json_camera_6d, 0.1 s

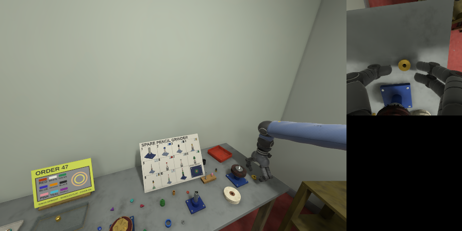R 560 403 806, 1 94 35, 20 34 -92, 52, tips 0 -40 160, 15 35 160, -15 35 160. Base. Camera 700, -1 -94 -35
{"arm": {"position": [0.560, 0.403, 0.806], "rotation": [0.980, -0.075, 0.183, 0.198, 0.342, -0.919], "gripper": 0.052, "thumb": [0.000, -0.040, 0.160], "index": [0.015, 0.035, 0.160], "middle": [-0.015, 0.035, 0.160]}, "base": [0.000, 0.000, 0.000]}

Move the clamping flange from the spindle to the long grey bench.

{"arm": {"position": [0.551, 0.357, 0.788], "rotation": [0.967, -0.100, 0.235, 0.255, 0.324, -0.911], "gripper": 0.048, "thumb": [0.000, -0.037, 0.159], "index": [0.015, 0.035, 0.160], "middle": [-0.015, 0.035, 0.160]}, "base": [0.000, 0.000, 0.000]}
